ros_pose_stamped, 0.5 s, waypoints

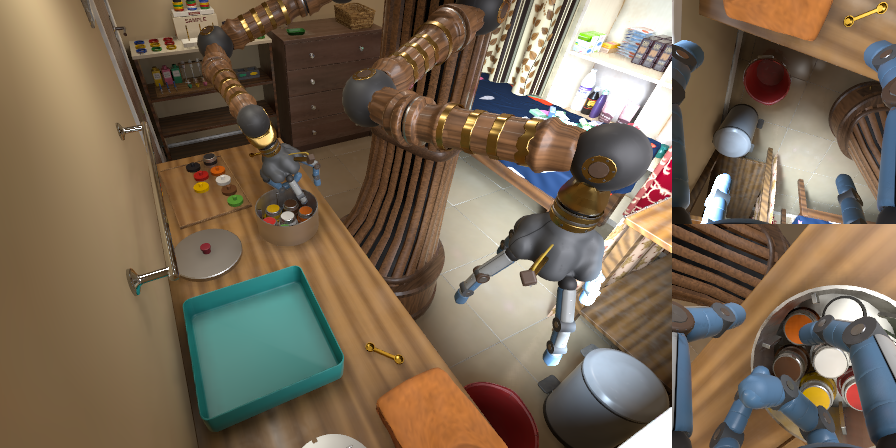R 501 -9 106, -36 13 -92, 87 -33 -38, 19, tips 0 -65 179, 35 0 179, 0 -26 113, -36 0 179. L 557 676 282, 0 0 -100, 70 -71 0, 195, tips 0 110 179, 110 0 179, 0 -110 179, -110 0 179. Base. Camera 1065 709 798, -53 -52 -67, -71 71 1
right_pose: {position: {x: 0.5009, y: -0.0087, z: 0.1062}, orientation: {x: -0.807, y: -0.558, z: 0.110, w: 0.159}}
right_gripper: {position: 0.0191}
right_thumb: {thumb_x: 0.0000, thumb_y: -0.0645, thumb_z: 0.1792}
right_index: {index_x: 0.0350, index_y: -0.0004, index_z: 0.1787}
right_middle: {middle_x: 0.0000, middle_y: -0.0258, middle_z: 0.1131}
right_ring: {ring_x: -0.0361, ring_y: 0.0000, ring_z: 0.1787}
left_pose: {position: {x: 0.5565, y: 0.6759, z: 0.2824}, orientation: {x: -0.925, y: -0.381, z: 0.002, w: 0.001}}
left_gripper: {position: 0.1954}
left_thumb: {thumb_x: 0.0000, thumb_y: 0.1097, thumb_z: 0.1789}
left_index: {index_x: 0.1098, index_y: 0.0000, index_z: 0.1788}
left_middle: {middle_x: 0.0000, middle_y: -0.1098, middle_z: 0.1788}
left_ring: {ring_x: -0.1098, ring_y: 0.0000, ring_z: 0.1788}
base: {forward: 0.0000, left: 0.0000, turn_left: 0.000}

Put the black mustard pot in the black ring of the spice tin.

right_pose: {position: {x: 0.5139, y: -0.1202, z: 0.1242}, orientation: {x: -0.857, y: -0.477, z: 0.091, w: 0.169}}
right_index: {index_x: 0.0346, index_y: -0.0004, index_z: 0.1788}
right_middle: {middle_x: 0.0000, middle_y: -0.0257, middle_z: 0.1131}
right_ring: {ring_x: -0.0350, ring_y: -0.0001, ring_z: 0.1786}
left_pose: {position: {x: 0.5564, y: 0.6747, z: 0.2832}, orientation: {x: -0.925, y: -0.380, z: 0.002, w: 0.001}}
